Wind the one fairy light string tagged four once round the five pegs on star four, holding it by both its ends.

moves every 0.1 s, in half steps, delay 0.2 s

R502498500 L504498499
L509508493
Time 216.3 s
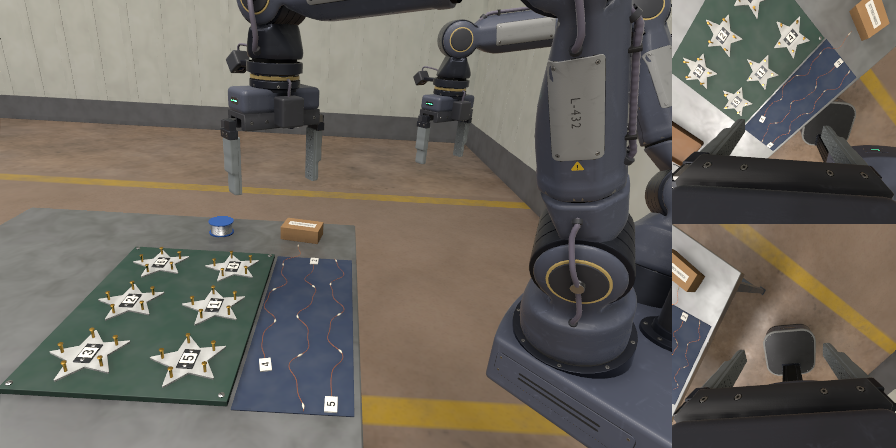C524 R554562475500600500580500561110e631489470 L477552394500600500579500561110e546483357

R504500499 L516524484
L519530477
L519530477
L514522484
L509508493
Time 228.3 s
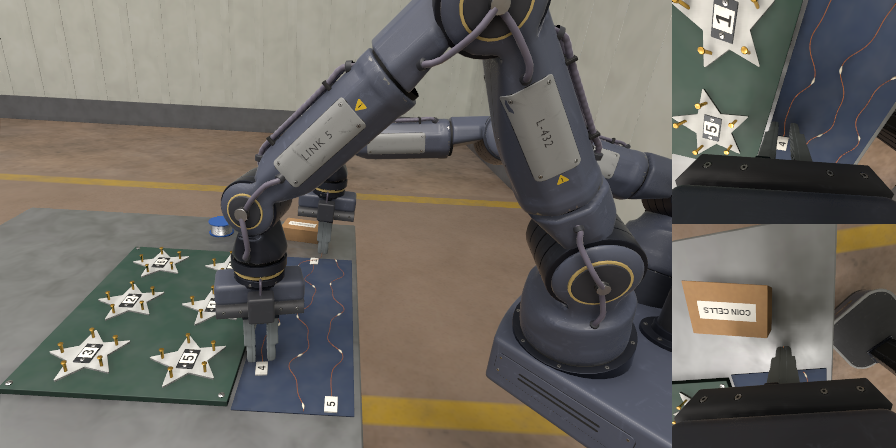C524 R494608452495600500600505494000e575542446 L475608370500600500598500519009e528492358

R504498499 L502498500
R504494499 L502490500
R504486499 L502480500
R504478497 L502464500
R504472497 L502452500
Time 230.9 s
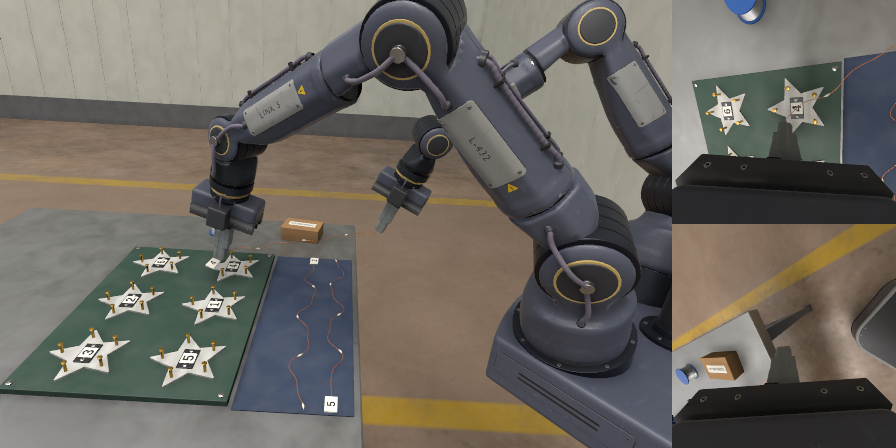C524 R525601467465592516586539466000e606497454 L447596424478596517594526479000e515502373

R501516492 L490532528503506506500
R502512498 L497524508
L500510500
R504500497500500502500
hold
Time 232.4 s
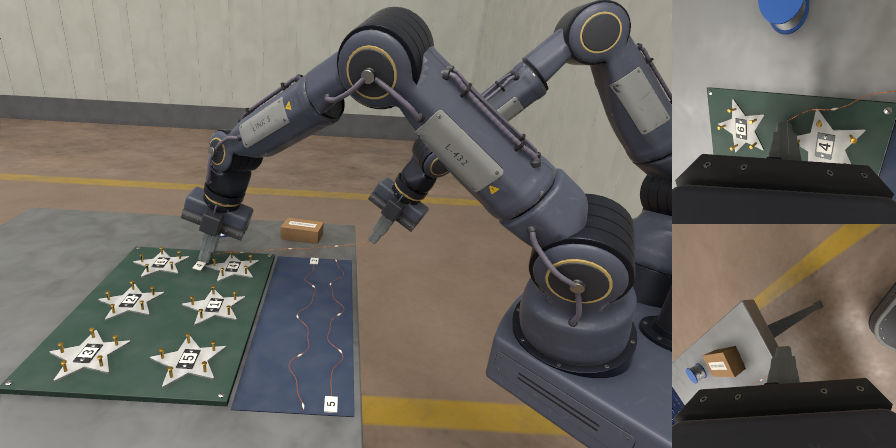C524 R520605462459589520580545460000e600498444 L438604431468594510594533498000e511508385

R489498495 L502498473496462499500
R489498495 L504498473496462499500
R489500495 L509498477496462501500
R489498495 L511498476494462501500
R489498495 L513498476494464499500
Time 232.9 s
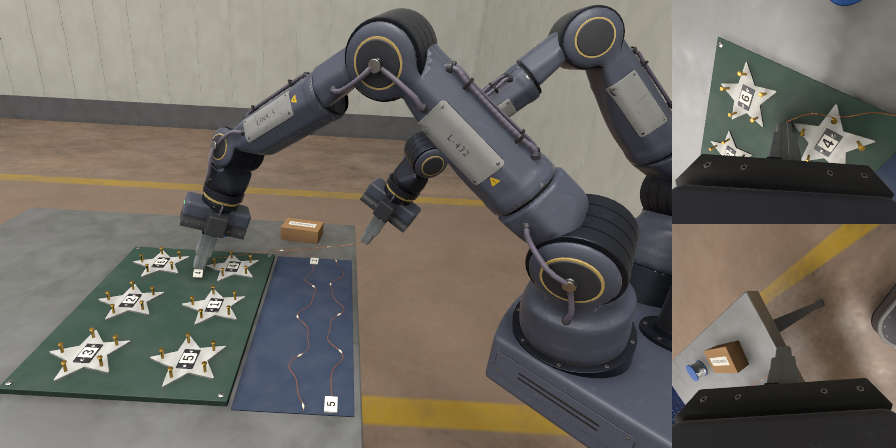C524 R516605461459589520580545460000e598500444 L438604424467594494589534530000e514507391

R491498495 L515498476495462497500
R491498495 L517498477497462496500
R491498495 L520498481498464498500
R489498495 L520496481496462499500
R489498495 L522496483495462497500
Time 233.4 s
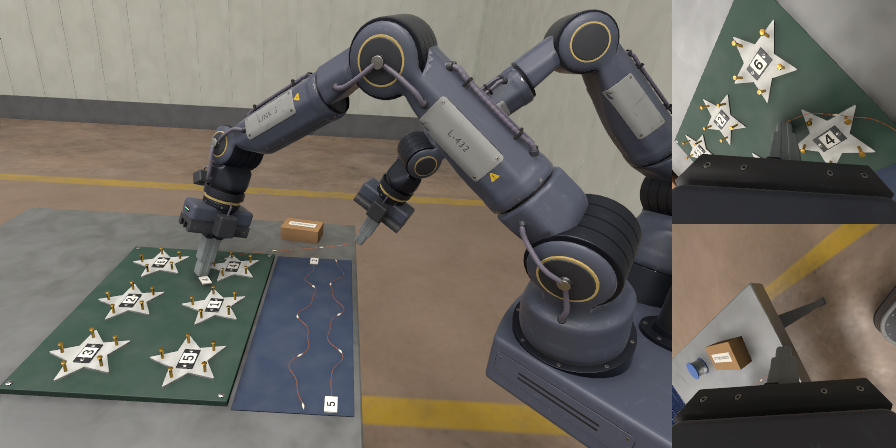C524 R513605460459589520580546460000e596502443 L441604418473594479574534558000e515508397

R489498495 L524498485497464496500
R489498495 L524498487497464496500
R489498495 L525498489497462496500
R489500495 L527498492499462496500
R489498495 L527496494499462496500
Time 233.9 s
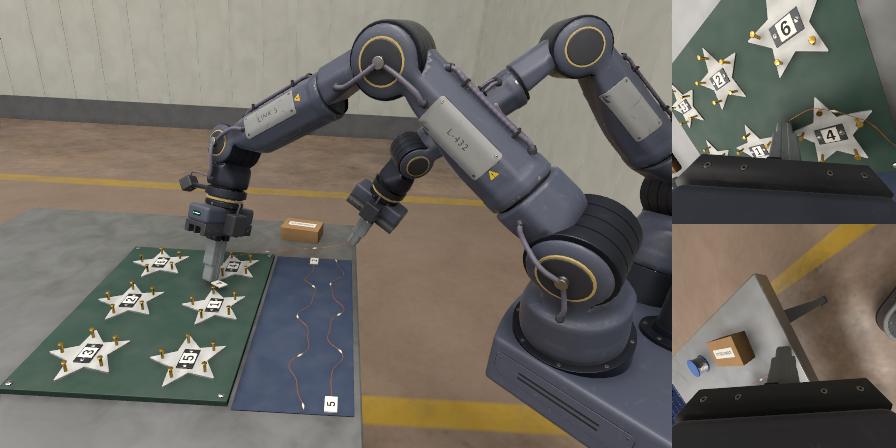C524 R509605459459589520580545460000e594504443 L446604413485594469550534580000e515509400

R489498495 L527498494499462496500
R489498495e493512507 L528498498499462496500
R489498495 L528498500499464494500
R491498495 L529498504501464494500
R491498495 L529498504501462496500
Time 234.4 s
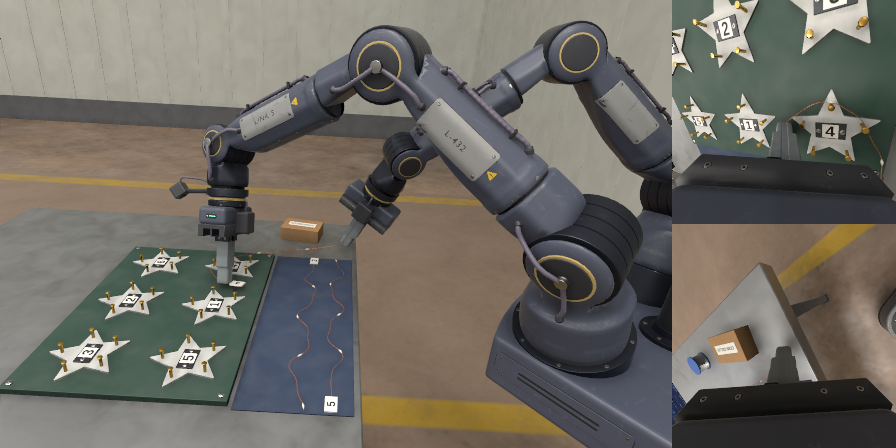C524 R505605457459589520580545460000e592506443 L453604412501594466519534592000e515511402

R491498495 L527496506502462498500
R489498495 L526496511501464496500
R489498495 L524498513501464496500
R489498495 L524500513501462496500
R489498495 L522498515504462497500
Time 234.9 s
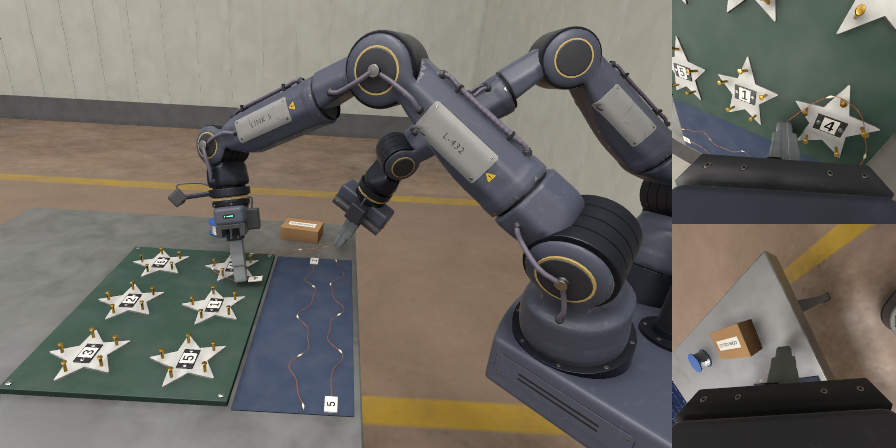C524 R502605456459589520580546460000e591508443 L460604414517594470487532594000e514513403

R489498493 L521496517504462497500
R489498495 L519496520504462497500
R489498495 L517496522504464497500
R487498496 L515496522504462497500
R489498495 L513496522504462497500
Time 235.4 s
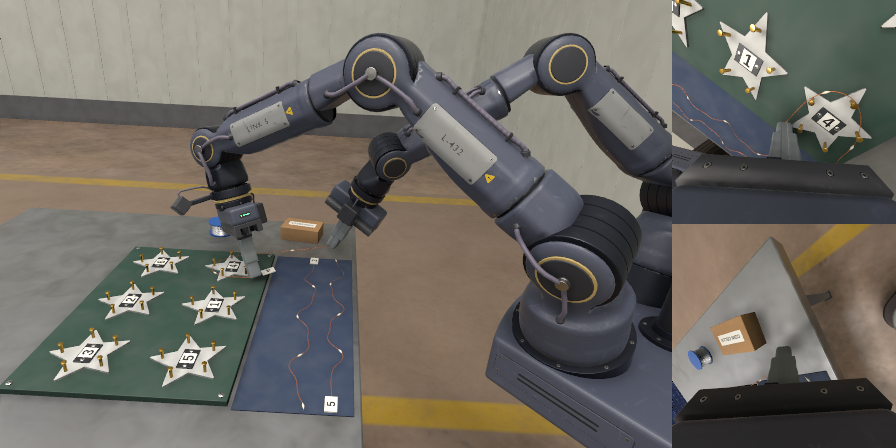C524 R498605455459589520580545460000e589511442 L465604419528594481455531584000e513514402

R491498495 L509496523504464499500
R489498495 L507494525506464499500
R489498495 L506494525506462499500
R489498495 L504496526504462501500
R489498495 L501496524504462501500
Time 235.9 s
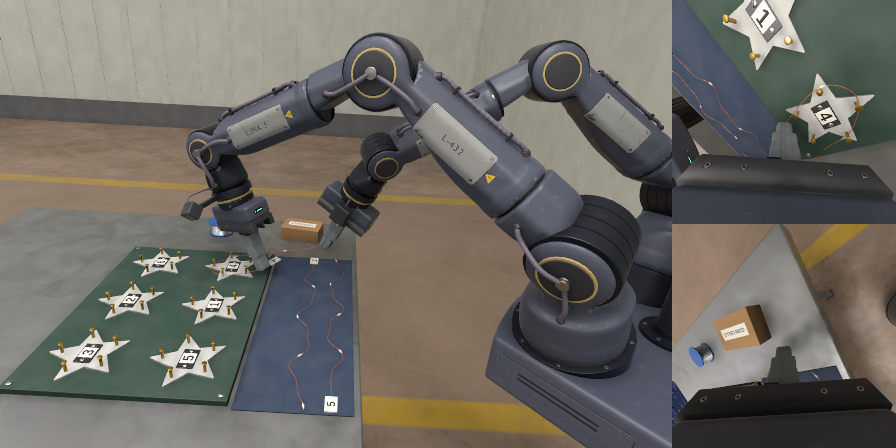C524 R494605454459589520580546460000e587514441 L467603425534594496429529564000e513513401

R489498495 L499496524504462501500
R489498493 L495496525504462501500
R489498493 L493498525504464501500
R487498496 L491498523504464501500
R487498496 L491498523505462503500
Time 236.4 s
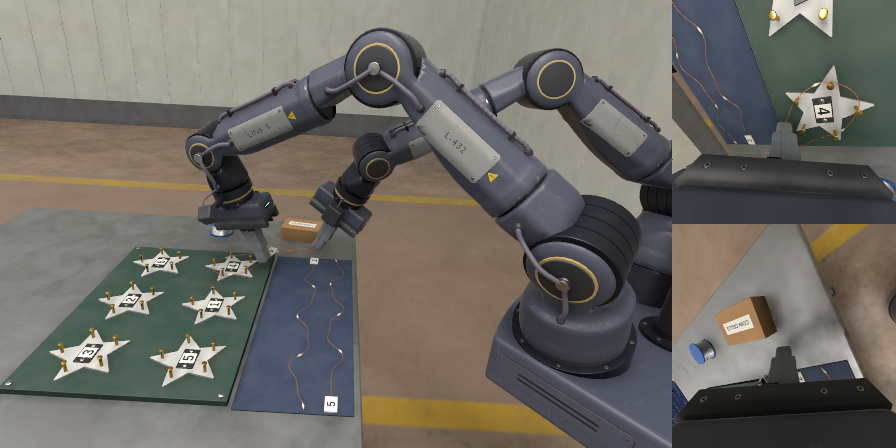C524 R491605452459589520580545460000e585517441 L467603432532594512410526535000e514512400

R487500494 L489496522505462503500
R487498494 L487496522505462503500
R487496494 L485498520503462504500
R487498496 L485498520503464504500
R487498496 L482498519503462506500
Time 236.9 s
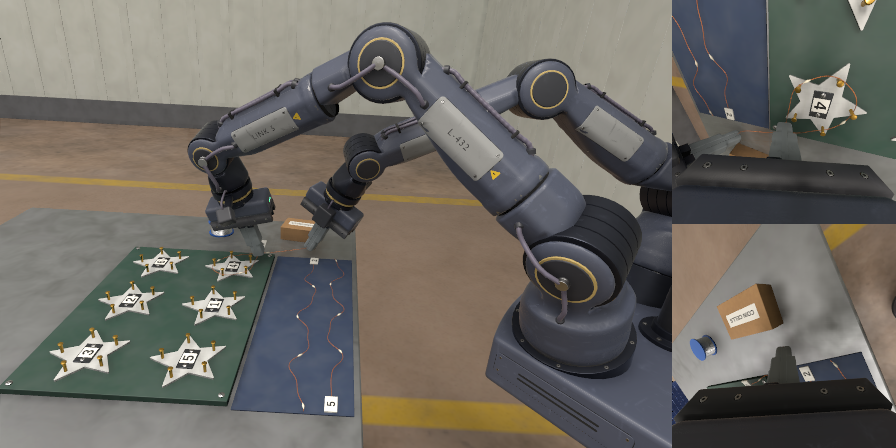C524 R486605451459589520580545460000e582521440 L463603438524594525403524502000e515511400

R489498495 L480498515503462506500
R489498493 L478498513503464504500
R487498494 L475500511501464504500
R489500495 L477504507501466506500
R492498497 L480504503501470504500
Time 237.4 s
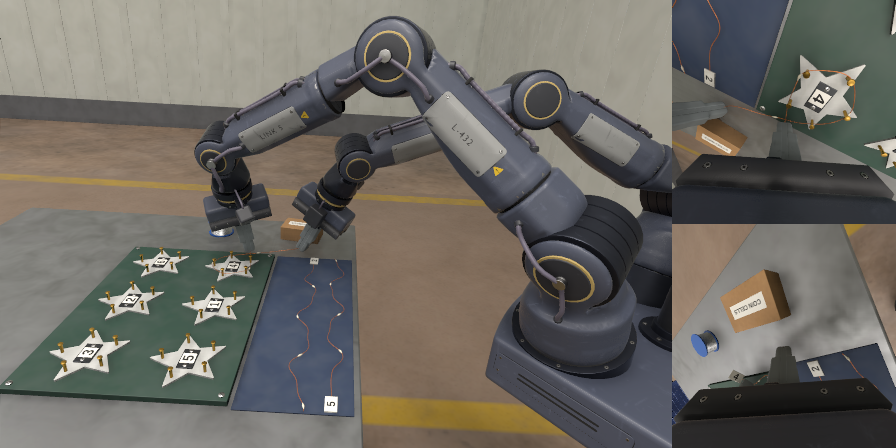C524 R482605450459589520580546460000e580525439 L457603443510594533408521468000e516509401

L490500499500484502500
L498498500500496502500
hold
R502496500
hold
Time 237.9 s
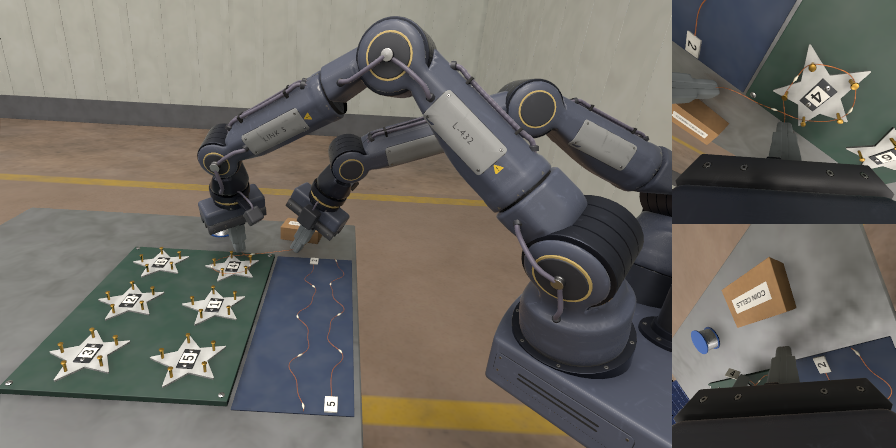C524 R480605449459589520580545460000e579528438 L452604444500594534416519450000e517509403

hold
R504498499500500500514 L502498500500500500514
hold
hold
hold
hold
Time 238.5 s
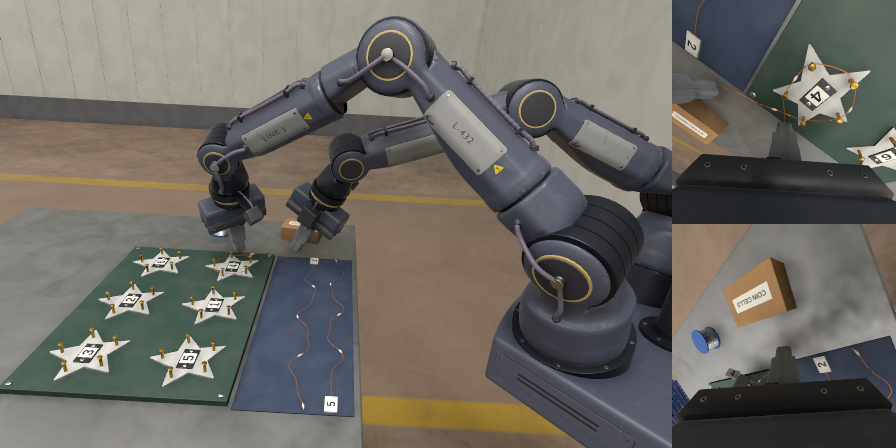C524 R480605449459589520580545460005e579528438 L452604444500594534416519450000e517509403

hold
R504496499 L504496499
R508484497 L503484495
R515468494500500500517 L503466490500500500517
R525448491 L505444481
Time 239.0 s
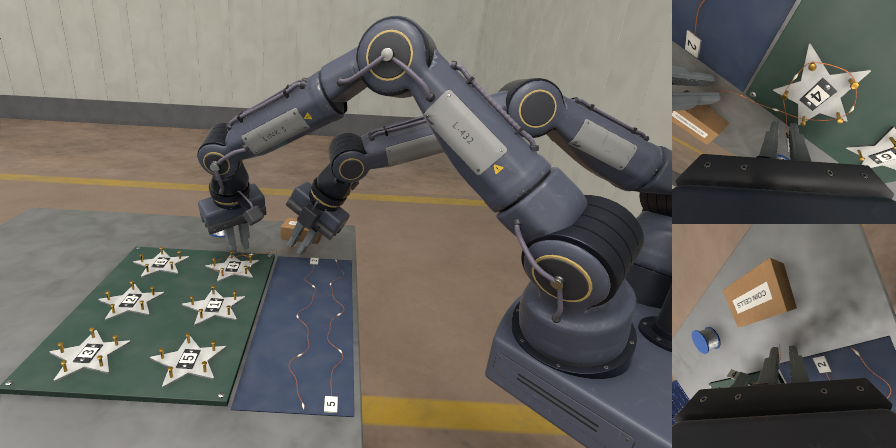C524 R480605449459589520580545460014e579528438 L452604444500594534416519450014e517509403

R533428489500500500540 L509426475500500500540
R545420492500500500540 L514420470500500500540
R556422494500500500540 L519422465500500500540
R564432497500500500540e554430511 L525434458500500500540
R567448501500500500540 L529448458500500500540
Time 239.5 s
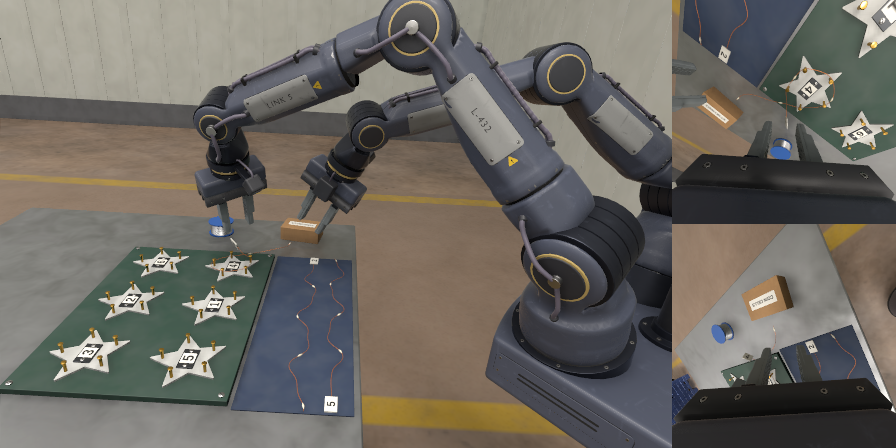C524 R488588447459589520580546460042e586514437 L454587438500594534416519450041e522501398

R557464502500500500540 L525466464500500500540
R538480501500500498532 L519482477500500500533
R520492501 L511492488
L504496497
R504498499
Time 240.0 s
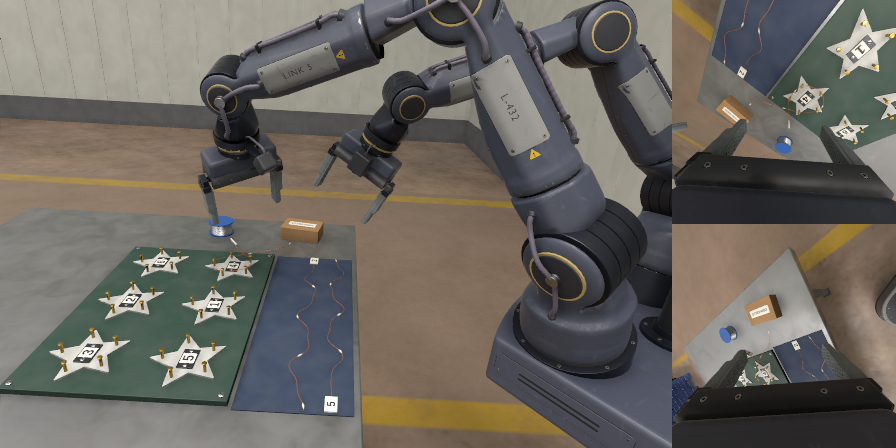C524 R502578447459589520580545461110e599499439 L460576429500594535416519449110e530492389

hold
hold
hold
hold
hold
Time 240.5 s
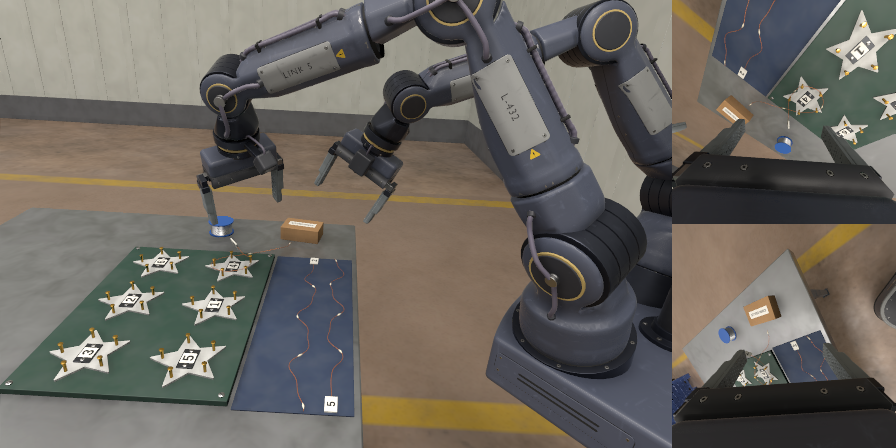C524 R502578447460589520580545460110e600498439 L460576429500594535416519449110e530492389

hold
hold
hold
hold
hold
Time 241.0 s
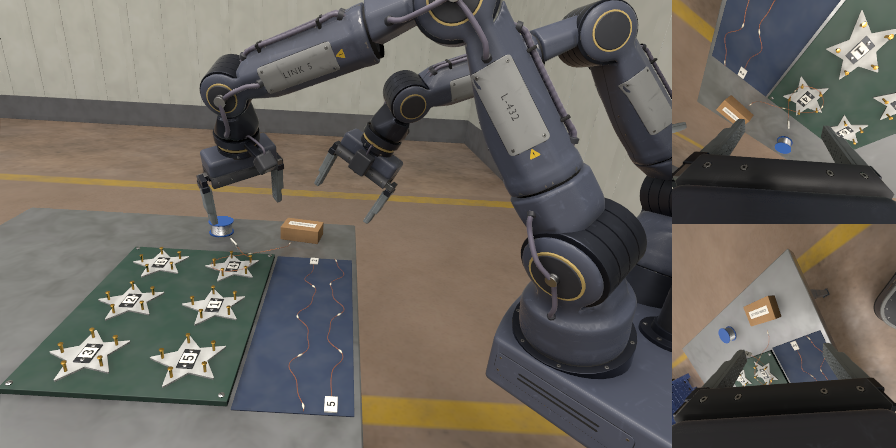C524 R502578447460589520580545460110e600498439 L460576429500594535416519449110e530492389

done
